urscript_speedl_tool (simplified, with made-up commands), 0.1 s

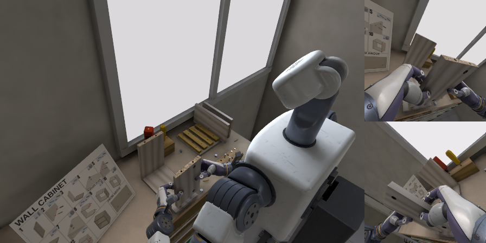R 85 861 676, -73 2 -68, -68 -1 73, 11, tips 14 32 124, 23 58 125, 7 58 125, -10 43 56, -22 42 51. L 16 866 608, 66 40 63, 69 0 -72, 11, tips 14 -33 124, 24 -59 125, 6 -59 125, -10 -43 56, -22 -42 51. Base. Camera 1031, 2 64 77, 100 -4 0

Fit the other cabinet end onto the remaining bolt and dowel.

right: speedl(in_tool([0.000, 0.000, 0.000, 0.00, 0.00, 0.00]), a=5)
right: rq_move(255)
right: set_thumb([0.000, 0.000, 0.000])
right: set_index([0.000, 0.000, 0.000])
right: set_middle([0.000, 0.000, 0.000])
right: set_ring([0.000, 0.000, 0.000])
right: set_little([0.000, 0.000, 0.000])
left: speedl(in_tool([-0.003, 0.001, 0.002, 0.01, -0.06, 0.03]), a=5)
left: rq_move(255)
left: set_thumb([0.000, 0.000, 0.000])
left: set_index([0.000, 0.000, 0.000])
left: set_middle([0.000, 0.000, 0.000])
left: set_ring([0.000, 0.000, 0.000])
left: set_little([0.000, 0.000, 0.000])
set_base([0.000, 0.000, 0.00])
